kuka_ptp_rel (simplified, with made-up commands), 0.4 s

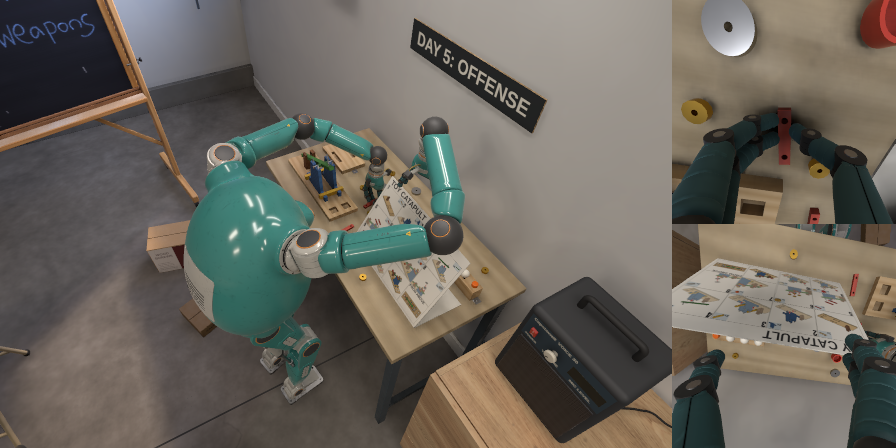R joints 110 73 -66 98 111 -106 -36, 453 -239 339, 0 0 -100, 0 100 0, 126, tips 0 -75 146, 12 74 147, -12 74 147. L joints 100 30 -97 64 -79 69 -42, 560 57 16, -1 1 -100, -8 -100 -1, 9, tips 0 14 145, 12 -13 146, -12 -12 146. Torso joints 461. Base. Camera -309 -760 1204, 42 51 -75, 77 -64 -1

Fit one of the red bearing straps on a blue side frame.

L: PTP_REL {A1 3.27, A2 3.97, A3 1.08, A4 4.86, A5 1.36, A6 2.73, A7 3.63}
L: GRIP(0.0)
